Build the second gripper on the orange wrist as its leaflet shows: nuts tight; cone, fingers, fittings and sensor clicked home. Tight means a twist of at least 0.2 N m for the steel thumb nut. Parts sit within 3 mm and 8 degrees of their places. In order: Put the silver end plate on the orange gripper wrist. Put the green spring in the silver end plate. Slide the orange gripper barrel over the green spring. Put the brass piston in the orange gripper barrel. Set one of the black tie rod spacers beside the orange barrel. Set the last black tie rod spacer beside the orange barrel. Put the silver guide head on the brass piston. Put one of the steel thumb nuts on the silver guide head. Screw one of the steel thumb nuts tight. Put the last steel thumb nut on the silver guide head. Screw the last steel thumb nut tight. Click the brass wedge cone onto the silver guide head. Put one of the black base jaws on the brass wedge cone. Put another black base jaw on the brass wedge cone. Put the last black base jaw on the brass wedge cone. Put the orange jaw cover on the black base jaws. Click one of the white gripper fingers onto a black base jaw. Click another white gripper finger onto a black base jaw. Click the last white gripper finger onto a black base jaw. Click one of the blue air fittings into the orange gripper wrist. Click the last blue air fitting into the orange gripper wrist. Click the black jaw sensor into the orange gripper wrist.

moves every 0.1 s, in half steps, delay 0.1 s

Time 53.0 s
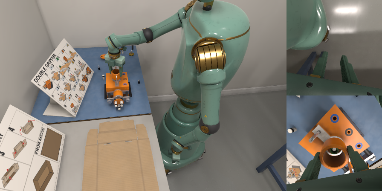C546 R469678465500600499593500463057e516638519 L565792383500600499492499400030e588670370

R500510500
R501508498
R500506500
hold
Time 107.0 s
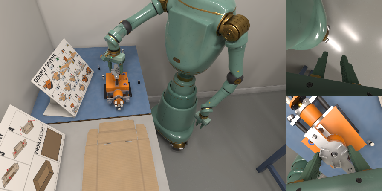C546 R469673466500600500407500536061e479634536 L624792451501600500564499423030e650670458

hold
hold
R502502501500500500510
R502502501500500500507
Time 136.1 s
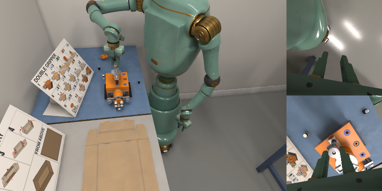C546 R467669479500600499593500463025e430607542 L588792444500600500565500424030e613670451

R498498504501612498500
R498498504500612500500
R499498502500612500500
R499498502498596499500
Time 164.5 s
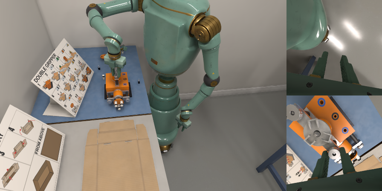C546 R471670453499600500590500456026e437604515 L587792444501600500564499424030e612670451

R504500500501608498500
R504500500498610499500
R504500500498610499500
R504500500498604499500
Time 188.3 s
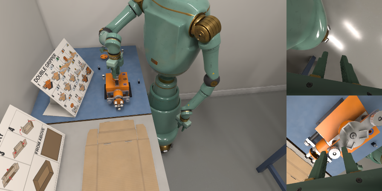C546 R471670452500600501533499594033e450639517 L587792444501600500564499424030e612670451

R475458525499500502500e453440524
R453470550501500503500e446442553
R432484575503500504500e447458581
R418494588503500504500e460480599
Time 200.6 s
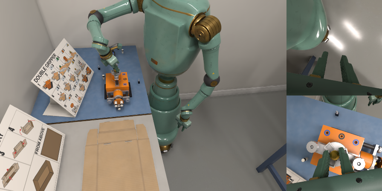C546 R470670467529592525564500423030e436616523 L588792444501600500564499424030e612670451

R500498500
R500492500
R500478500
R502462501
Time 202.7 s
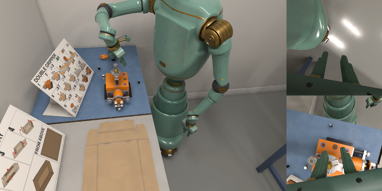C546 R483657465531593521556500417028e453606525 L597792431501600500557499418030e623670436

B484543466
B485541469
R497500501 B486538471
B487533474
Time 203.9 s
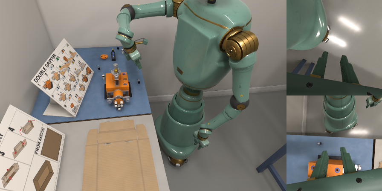C546 R504657460534593516541500409028e485606524 L612792407500600500542499409030e637670407

R501514512498488504500
R499532527496474507500
R500542534495464509500
R500542534494458511500
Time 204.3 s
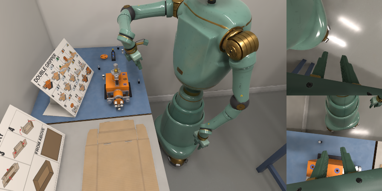C546 R504661463530594517549500413028e485608526 L612792407500600500542499409030e637670407

R499542531492454511500
R497540530490454510500e511544531
R497538530491454509500e512546532
R498536529491454509500e514544533
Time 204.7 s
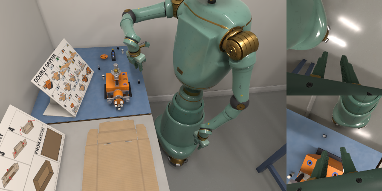C546 R504670470517597519575500434028e487616531 L612792407500600500542499409030e637670408

R500536525489454508500
R500536525487454507500
R499538527488454505500
R499538527486454504500
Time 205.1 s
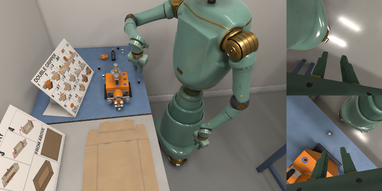C546 R504678476505599514593500464028e491626539 L612792407500600500542499409030e637670407

R502540526487454502500
R504544527487454502500
R502544526488462501500e543542551
R501542523491470500500
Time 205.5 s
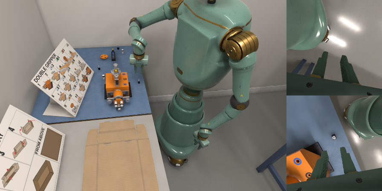C546 R504687481500600505600500498028e498636550 L612792407500600500542499409030e637670407

R503536515495482502500
R502526508
R503514504
R499504502500500500500
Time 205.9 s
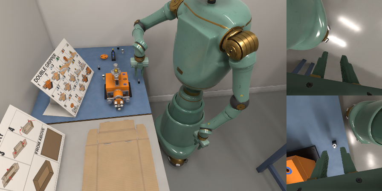C546 R504695485499600501599500513028e504641557 L612792407500600500542499409030e637670408

hold
hold
R503518499
R504536497499502497500
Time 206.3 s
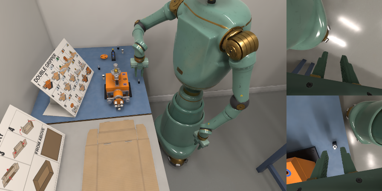C546 R504695485499600501599500513028e505641557 L612792407500600500542499409030e637670408

R502542496
R499538497
R500530500
R502520501
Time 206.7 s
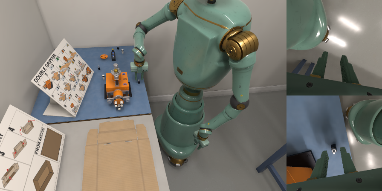C546 R505704485501600501599499512028e507645556 L612792407500600500542499409030e637670408

R502512501
R500506500
R500502500
hold
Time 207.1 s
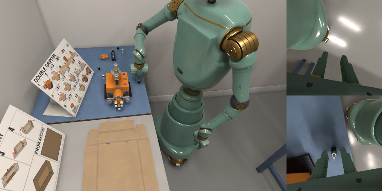C546 R505707485501600501599499512028e509646556 L612792407500600500542499409030e637670408

hold
R500500500500500500472
hold
hold
hold
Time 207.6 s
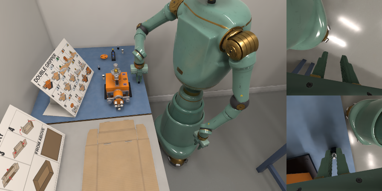C546 R505707485501600501599499512011e509646556 L612792407500600500542499409030e637670408

hold
hold
R502478501
R500456500
R498438499500506500500
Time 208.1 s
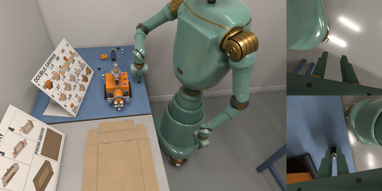C546 R505705485501600500599499512011e508646557 L612792407500600500542499409030e637670408

R495424497500514500500
R481410492500522500500
R466400486500528500500e458448482
R448402479500530500500
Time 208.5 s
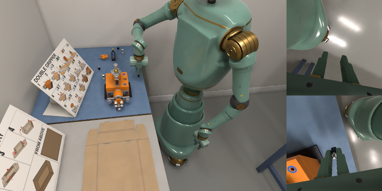C546 R503689484500600500600500502011e502638556 L612792407500600500542499409030e637670408

R432412470500532500500
R427428467501530498500
R429440468500528500500
R435450474499522502500
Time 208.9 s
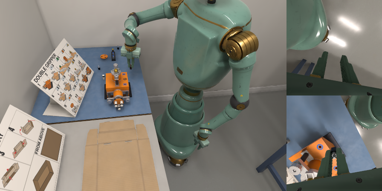C546 R489671478500600500598500479011e493626550 L612792407500600500542499409030e637670408

R442456478499518502500
R450468480499512502500e490484472
R458478482499508502500e494492474
R468490487e496498482
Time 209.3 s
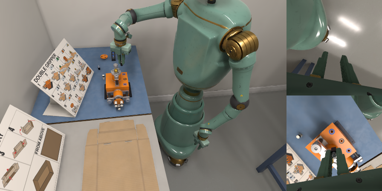C546 R476662473500600500594500466011e489619543 L612792407500600500542499409030e637670408

R480500491500502500500
R488504496
hold
hold
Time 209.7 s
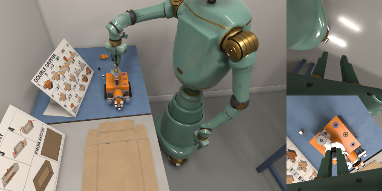C546 R471661471500600500593500464011e488619540 L612792407500600500542499409030e637670408

R502498501
hold
hold
R499502497
R497504496
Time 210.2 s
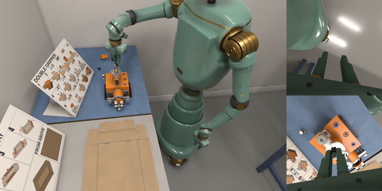C546 R471661471500600500593500464011e488619540 L612792407500600500542499409030e637670408

R499508497
R501512498
R502512501
R500512500
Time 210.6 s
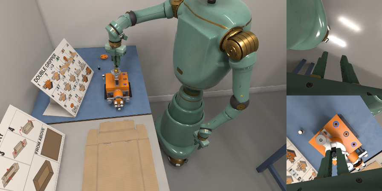C546 R471663470500600500593500464011e489620539 L612792407500600500542499409030e637670408

R500512500
R500512500
hold
R502502501
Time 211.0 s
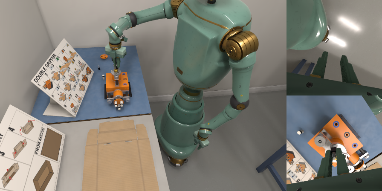C546 R471666470500600500593500464011e489622539 L612792407500600500542499409030e637670408

hold
hold
R500498500501502498500
R500500500
hold
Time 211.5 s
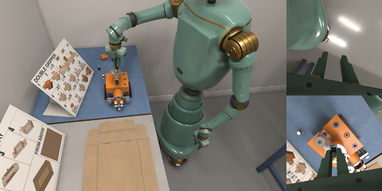C546 R471666470501600500593500464011e489622539 L612792407500600500542499409030e637670408

R500504500
R500508500
R502512501
R502510501
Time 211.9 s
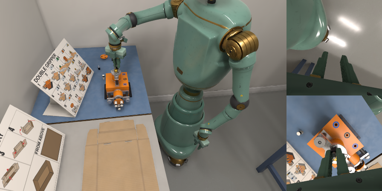C546 R471667470501600501593499463011e489623539 L612792407500600500542499409030e637670408

R500508500
R500506500
hold
hold
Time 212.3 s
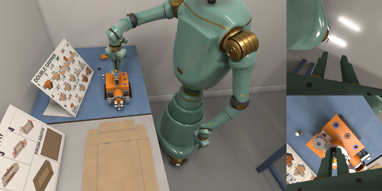C546 R471669470501600500593500463011e490624539 L612792407500600500542499409030e637670408

R500500500
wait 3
R500500500500500500510
R500500500500500500508
hold
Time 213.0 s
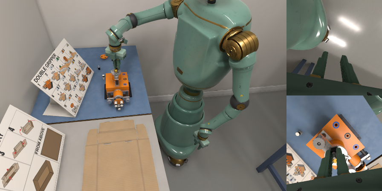C546 R471669470501600500593499463020e490624539 L612792407500600500542499409030e637670408

hold
R502490501
R502472501
R498454508
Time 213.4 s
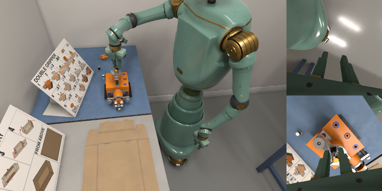C546 R471668470501600500593499463019e490623539 L612792407500600500542499409030e637670408

R486446526501506498500
R471458553501512498500
R454492582500518500500
R441520605500524500503e522512573
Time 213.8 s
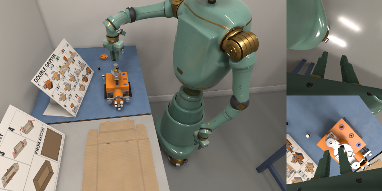C546 R466659478501600501591499458019e488616544 L612792407500600500542500409030e637670408

R436532613500530500500
R435534615500534500500
R437534612500534500500
R441534614501536503504
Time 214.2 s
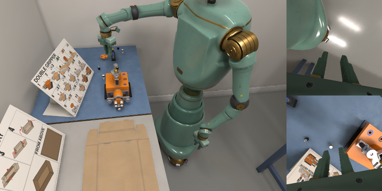C546 R453665502502600500579499438022e493618559 L612792407500600500542499409030e637670408

R449534620501538503500
R463534623500538500500
R477536626500538500500
R495536627501538503500
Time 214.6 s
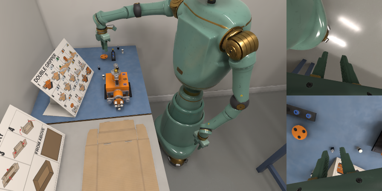C546 R443673529502600500558499419026e499618570 L612792407500600500542499409030e637670408

R513534627501538503500
R526534625500538500500
R534534625500536500500
R537532620502532501500
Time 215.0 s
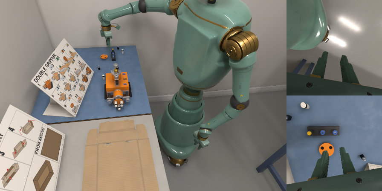C546 R446681556501600499533499405026e509615584 L612792407500600500542499409030e637670408

R536528610502528501500
R535528603500526500500
R530526591500522500500
R524524577500516500500
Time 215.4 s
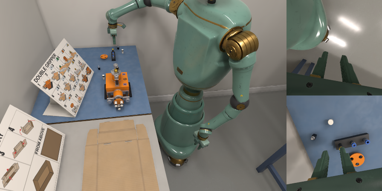C546 R454688580500600500512500401026e519608594 L612792407500600500542499409030e637670408

R521524562500512500500
R516524547500508500500
R511524531500504500500
R507520517
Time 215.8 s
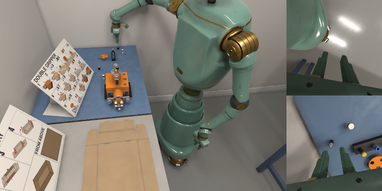C546 R458693593500600500504500400026e522605596 L612792407500600500542499409030e637670408

R503510506
hold
hold
R496518500502522501500
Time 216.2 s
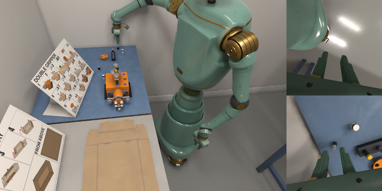C546 R458695594500600500504500400026e522606596 L612792407500600500542499409030e637670408

R493536501502540501500
R496542500500530500500
R500540500500512500500
R502532501
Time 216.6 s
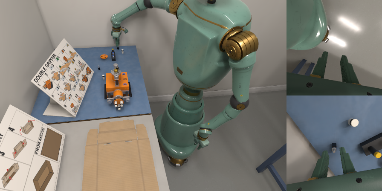C546 R457703594500600500484500401026e520611594 L612792407500600500542499409030e637670408

R500522500
R500514500
R500506500
hold
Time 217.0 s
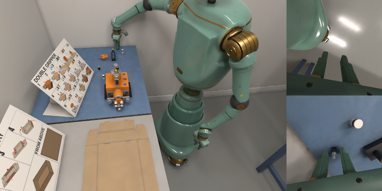C546 R457707594500600500484500401026e519614593 L612792407500600500542499409030e637670408

R500500500500500500474
hold
hold
hold
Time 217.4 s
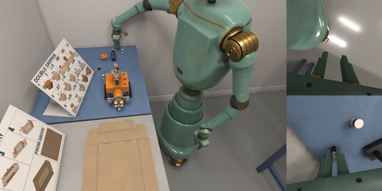C546 R457707594500600500484500401011e519615592 L612792407500600500542499409030e637670408

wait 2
R502478496
R501454489
R502440471500498500500
R504438446500496500500
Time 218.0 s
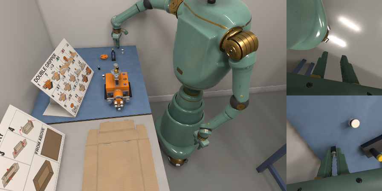C546 R457703593500600500484500401011e520611594 L612792407500600500542499409030e637670408

R505444414500494500500
R505454389498492499500
R506456376498492499500
R508458372498492499500
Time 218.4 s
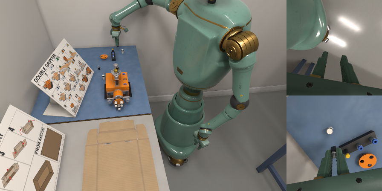C546 R458691576499600501488500401011e521606596 L612792407500600500542499409030e637670408

R507458374498492499500
R508456372500490500500
R506456371500490500500
R505456373498490499500
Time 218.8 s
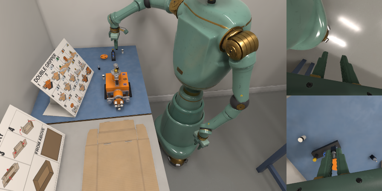C546 R460682549499600500495500400011e516610591 L612792407500600500542499409030e637670408

R507458374498490499500
R508458375500490500500
R507458377500492500500
R506456376500492500500
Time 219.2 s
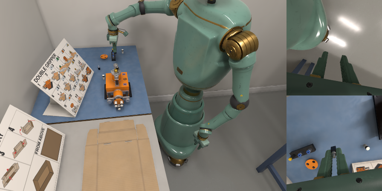C546 R461672521499600500502500400011e505618579 L612792407500600500542499409030e637670408

R507456374500490500500
R506458376498492499500
R506460383498492499500
R508462393
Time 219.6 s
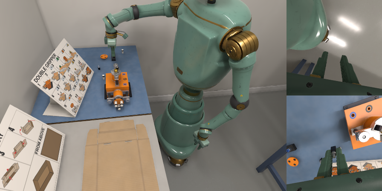C546 R462663494500600500508500400011e493618559 L612792407500600500542499409030e637670408

R506470405499494502500
R504482416
R505498432498496499500
R503512447
